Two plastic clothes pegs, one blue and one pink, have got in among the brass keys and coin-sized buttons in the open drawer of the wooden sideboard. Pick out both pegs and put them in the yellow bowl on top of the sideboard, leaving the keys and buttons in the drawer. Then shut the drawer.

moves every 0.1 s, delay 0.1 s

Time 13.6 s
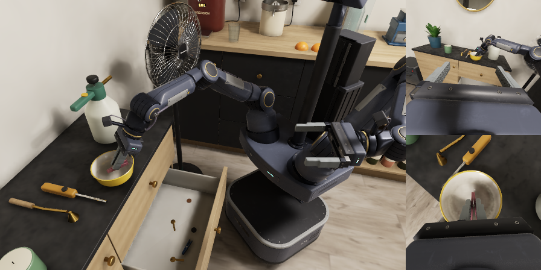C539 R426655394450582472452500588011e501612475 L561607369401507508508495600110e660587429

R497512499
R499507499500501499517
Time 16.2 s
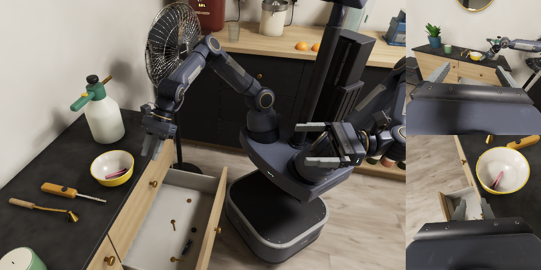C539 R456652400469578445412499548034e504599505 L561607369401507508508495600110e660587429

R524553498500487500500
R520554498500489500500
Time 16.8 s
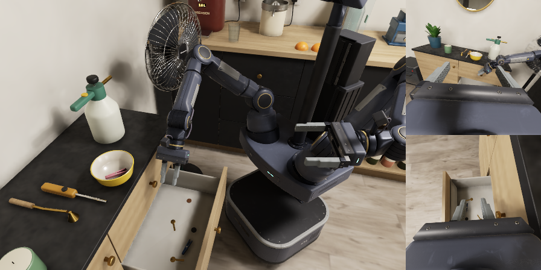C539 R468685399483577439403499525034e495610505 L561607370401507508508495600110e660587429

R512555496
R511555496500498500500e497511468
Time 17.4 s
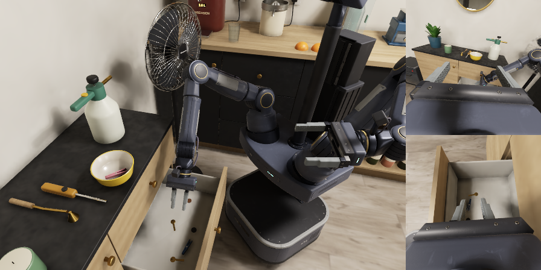C539 R475717396487577438402499520034e493618485 L561607370401507508508495600110e660587429

R511553495500502500500e523521435
R509554495e517533447
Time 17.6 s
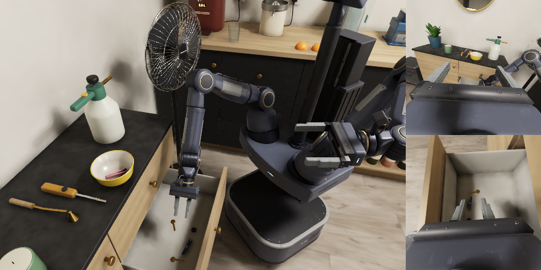C539 R477731395487578439402500521034e498619470 L561607369401507508508495600110e660587429

R508551494e511538460
R508548493
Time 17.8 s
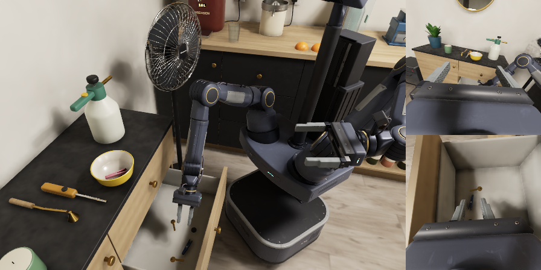C539 R479743393485578439403499522034e502626459 L561607369401507508508495600110e660587429

R506540493499500500500
R503532493
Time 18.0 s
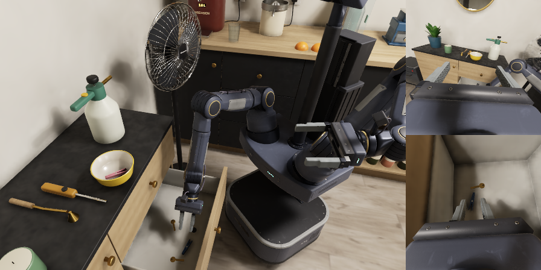C539 R481753392485578439403499522034e503634453 L561607369401507508508495600110e660587429

R501522495499500500500
R500513496
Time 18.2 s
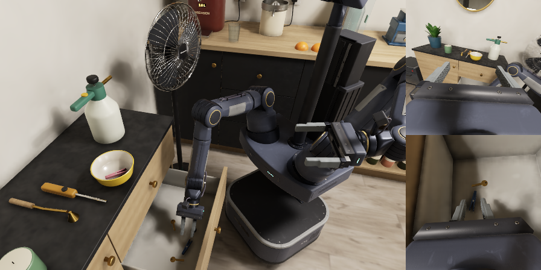C539 R482760390486577438403500522034e503641450 L561607369401507508508495600110e660587429

R500506498
hold
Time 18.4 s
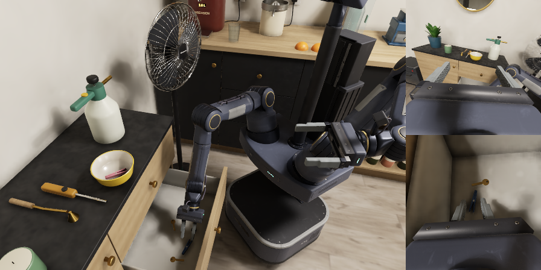C539 R482763390486577438403500522034e503645449 L561607369401507508508495600110e660587429

hold
hold
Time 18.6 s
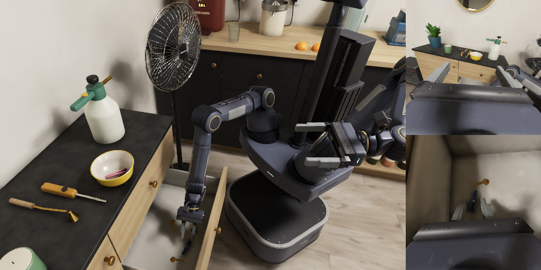C539 R482764389486577438403500522034e503645449 L561607369401507508508495600110e660587429

R499503499500499500500
R498508496
R497513494
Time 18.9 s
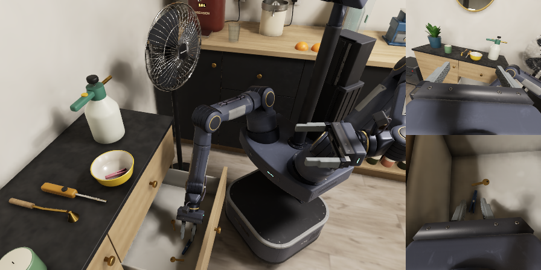C539 R482764389486577438402500522034e503646449 L561607369401507508508495600110e660587429

R498516492499500500500
R498516492
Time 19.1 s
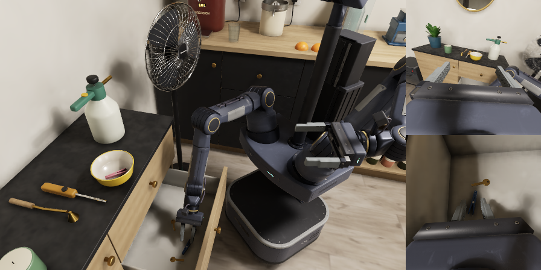C539 R481767387486577438402500521034e502649449 L561607369401507508508495600110e660587429

R500514494
R500509496
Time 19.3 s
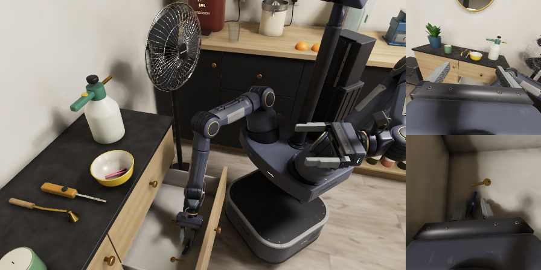C539 R481770386486577437402500521034e502654449 L561607369401507508508495600110e660587429

R500506498
R500502499
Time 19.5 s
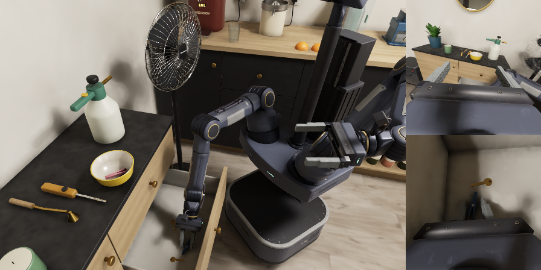C539 R480773385486576437402500521034e502656449 L561607369401507508508495600110e660587429

hold
hold
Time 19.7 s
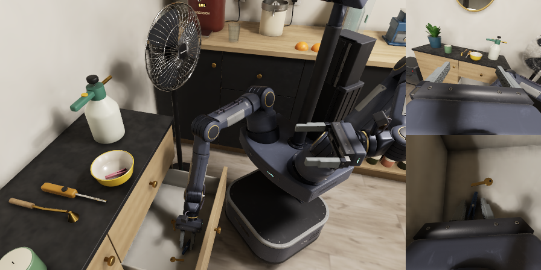C539 R480774384486576437402500521034e502657449 L561607369401507508508495600110e660587429

R500499501500500500466
hold
hold
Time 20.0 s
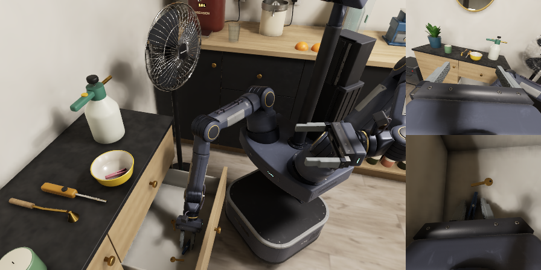C539 R480774384486576437402500521034e502657449 L561607369401507508508495600110e660587429

hold
hold
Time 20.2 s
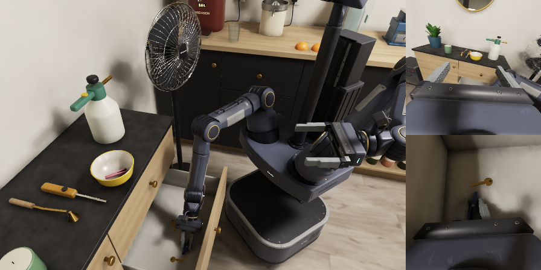C539 R480774384486577437402500521017e502657449 L561607369401507508508495600110e660587429

hold
hold
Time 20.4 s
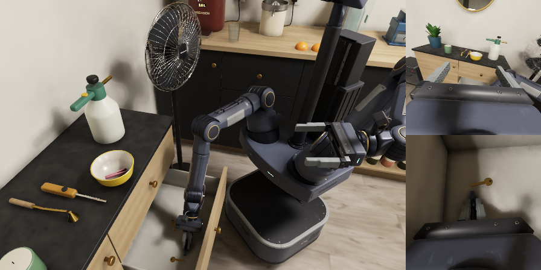C539 R480774384486577437402500521011e502657449 L561607369401507508508495600110e660587429

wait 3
R501492501
R500484503
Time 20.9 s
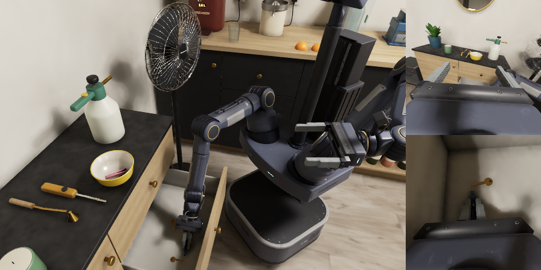C539 R480774384486576437402500521011e502657449 L561607369401507508508495600110e660587429

R499471504499501499500
R497461506499502498500
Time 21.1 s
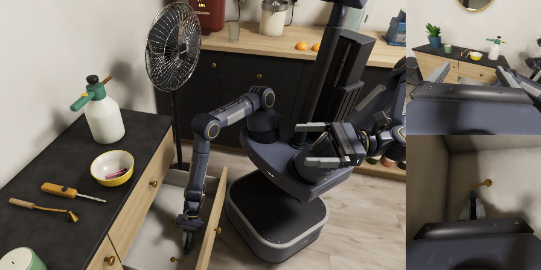C539 R480771385486576437402500521011e502654449 L561607369401507508508495600110e660587429

R494451506500503498500
R492447506500504498500
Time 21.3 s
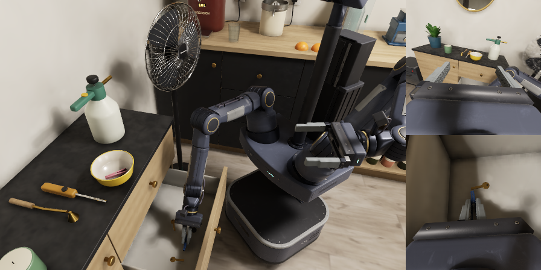C539 R480763386486576437403501523011e502647451 L561607369401507508508495600110e660587429

R490445505500505499500
R489446505500506499500
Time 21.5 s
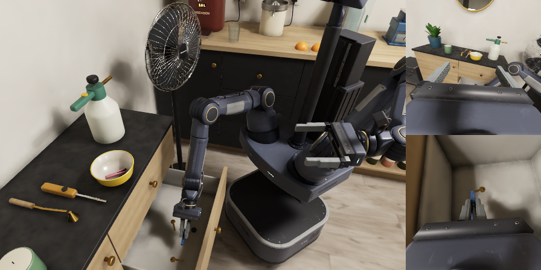C539 R478752387485576437403502526011e501637454 L561607369401507508508495600110e660587429

R490444504499506500500
R491445504500507500500
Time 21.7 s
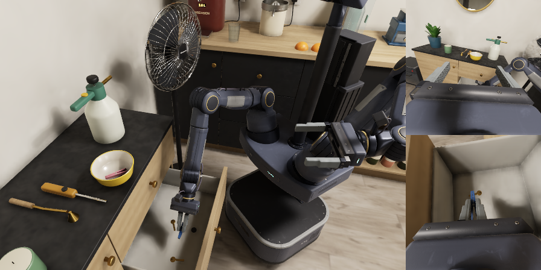C539 R476741388483576438405503530011e501628458 L561607369401507508508495600110e660587429

R493445502500507500500
R494443502500508500500
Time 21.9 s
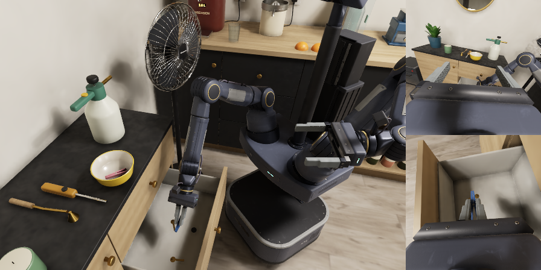C539 R474730389480576438406503534011e503619463 L561607369401507508508495600110e660587429

R495444503500508500500
R495444502500508501500
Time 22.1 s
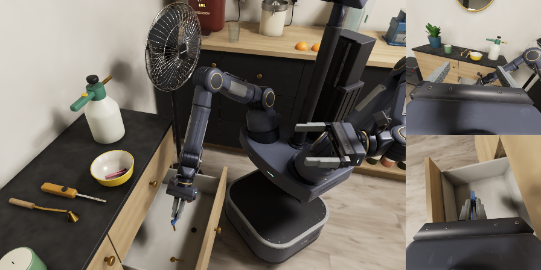C539 R472718389476576440408503540011e506611467 L561607369401507508508495600110e660587429

R494444503500508501500
R493443503500508500500
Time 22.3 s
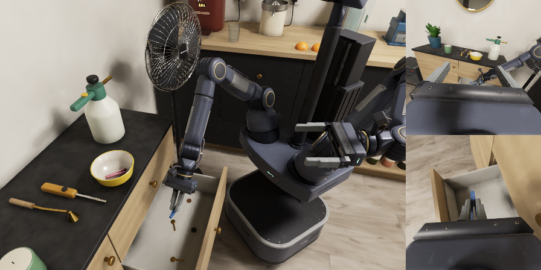C539 R471707390473576441411503545011e509604472 L561607369401507508508495600110e660587429

R491445503500508500500e512479523
R489444504500509501500e515480519
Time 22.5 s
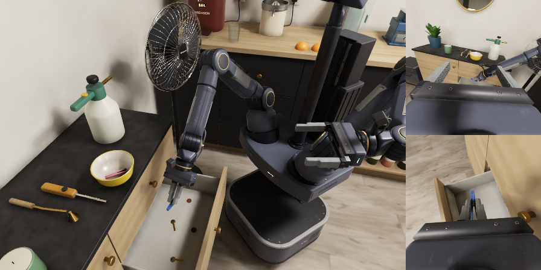C539 R470698390470576442413502549011e511599478 L561607369401507508508495600110e660587429

R489445504500509501500e514482517
R487445504500509501500e511485516
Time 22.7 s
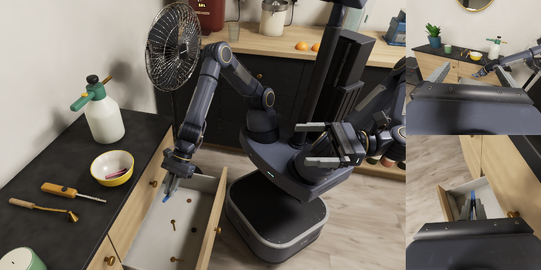C539 R468684391465576445417502555011e514595482 L561607369401507508508495600110e660587429

R486445504500509500500e510488513
R484446504500509500500e510491510
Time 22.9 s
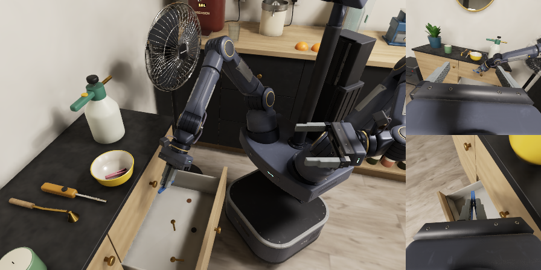C539 R465673392461576447420501561011e516591485 L561607369401507508508495600110e660587429

R481447505500509501500
R479449504500510501500
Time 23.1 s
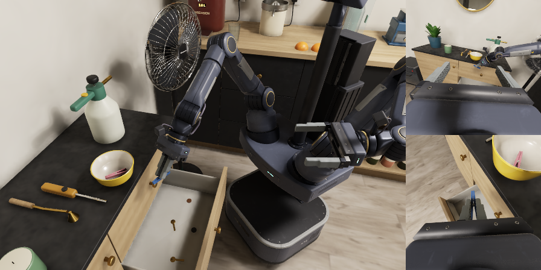C539 R463664392459576449424502564011e518589488 L561607369401507508508495600110e660587429

R471452504500511501500
R465462503501512500500
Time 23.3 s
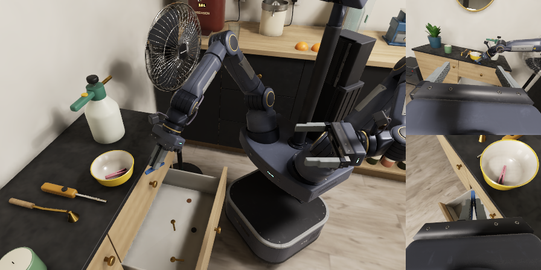C539 R457651393454576453429501571011e520588488 L561607369401507508508495600110e660587429

R457479502501513500500
R455494499500514500500
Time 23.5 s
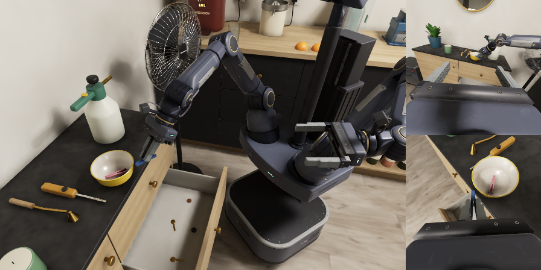C539 R450643394451576457435501576011e519590486 L561607369401507508508495600110e660587429

R460504497500512501500
R468505495500509501500
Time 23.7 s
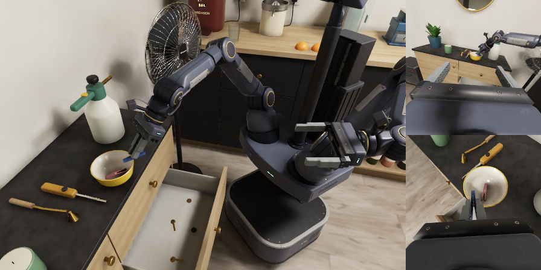C539 R441641394447576463443501582011e516594480 L561607369401507508508495600110e660587429

R478503494500506500500
R486501496
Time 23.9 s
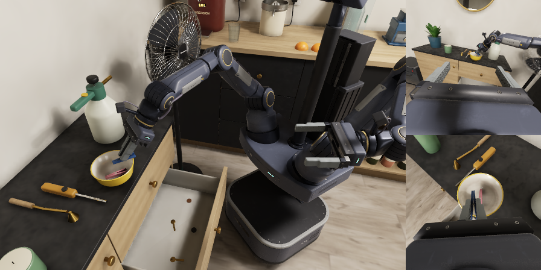C539 R434642392445576467449500586011e513598475 L561607369401507508508495600110e660587429

R494499498500501500500
hold
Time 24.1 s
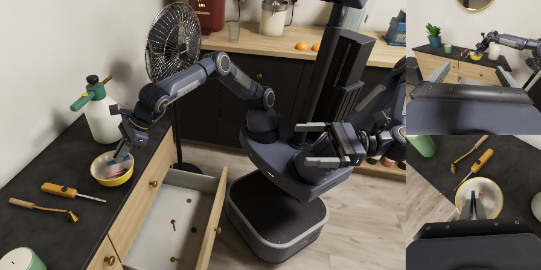C539 R431643391444577468451501587011e511602472 L561607369401507508508495600110e660587429

hold
hold
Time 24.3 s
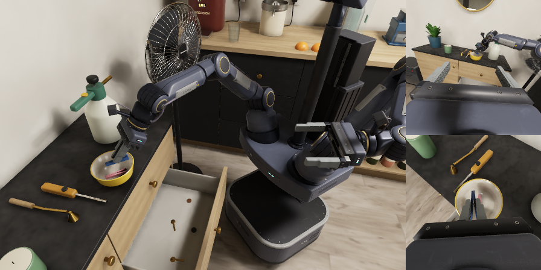C539 R430643391444577468451500587011e511602471 L561607369401507508508495600110e661587429

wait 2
R499506500
R497513499500501501500
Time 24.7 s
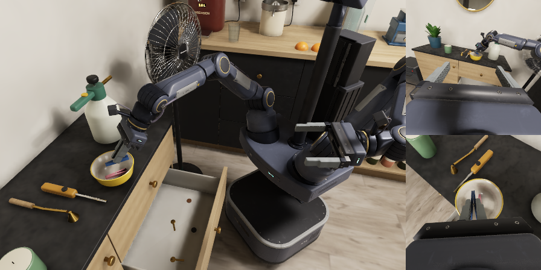C539 R430643391444577468451500587011e511602471 L561607369401507508508495600110e661587429

R495522498
R494525497
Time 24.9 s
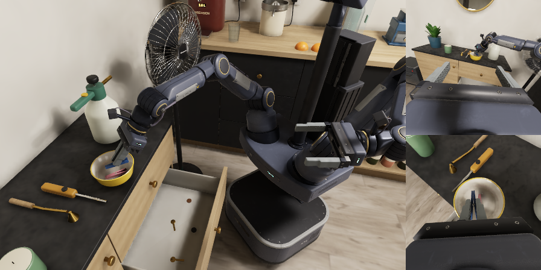C539 R429647390443576469452500588011e510603471 L561607369401507508508495600110e660587429

R494524497
R494521498e497508493
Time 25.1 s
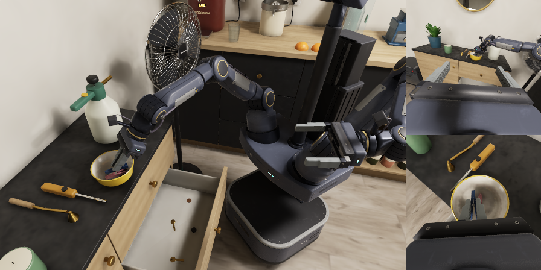C539 R428652390443576469452500588011e509605470 L561607369401507508508495600110e660587429

R496515499
R498509499500500500517
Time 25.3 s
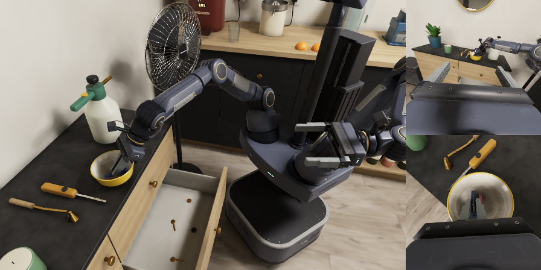C539 R426657389443576469452500588011e509606469 L561607369401507508508495600110e660587429

hold
hold
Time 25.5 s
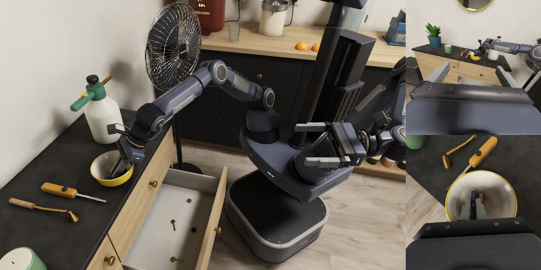C539 R426658389443576469452500588011e508607468 L561607369401507508508495600110e661587429

hold
R500500501
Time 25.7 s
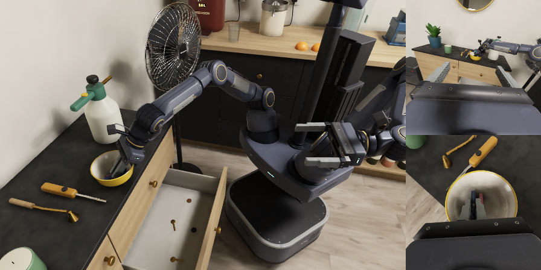C539 R426658389443576469452500588015e508607468 L561607369401507508508495600110e661587429

hold
hold
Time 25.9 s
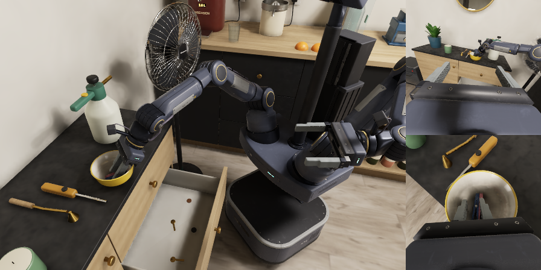C539 R426658389443576469452500588028e508607468 L561607369401507508508495600110e661587429

hold
R503491502
R506481504500501500500
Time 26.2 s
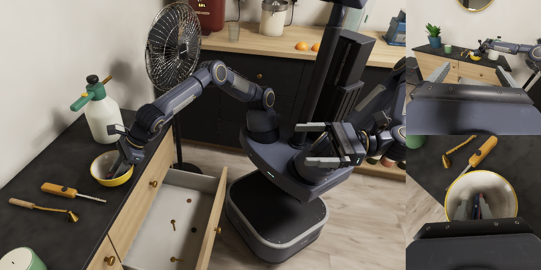C539 R426658389443576469452500588028e508607468 L561607369401507508508495600110e661587429

R512468505500503501500
R519461506500504501500
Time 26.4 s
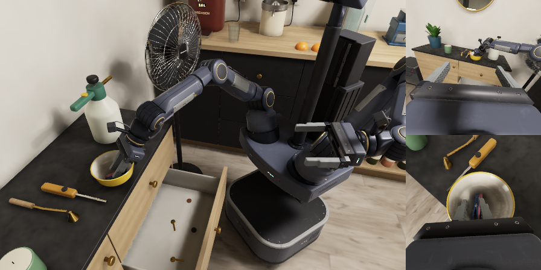C539 R427655389443576469452500588028e509606469 L561607369401507508508495600110e661587429

R532460505500505501500
R543467503500507501472
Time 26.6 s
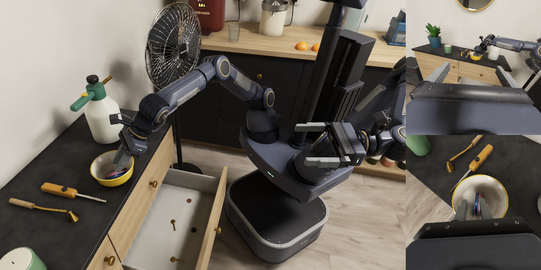C539 R430647390442576471455499589028e512602470 L561607369401507508508495600110e661587429

R551486499501508500500
R554505497501509500500
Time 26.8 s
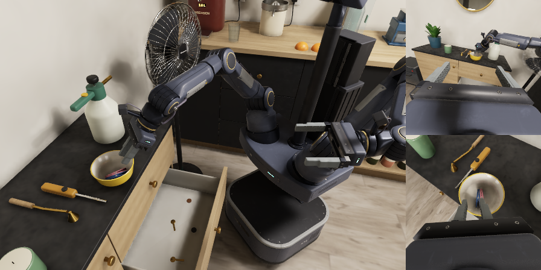C539 R439640391440575474459499591028e518596472 L561607369401507508508495600110e661587429

R551522496500508500500e529484494
R549531494500507500500
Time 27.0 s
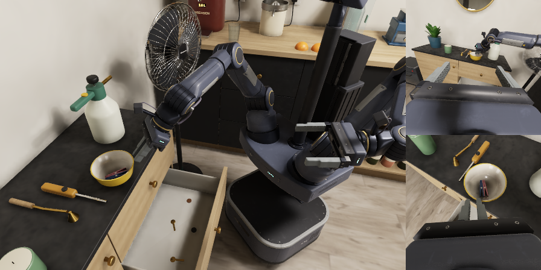C539 R450641390438576478465499594007e524592472 L561607369401507508508495600110e660587429

R544537495500507499500
R542541494500506499500
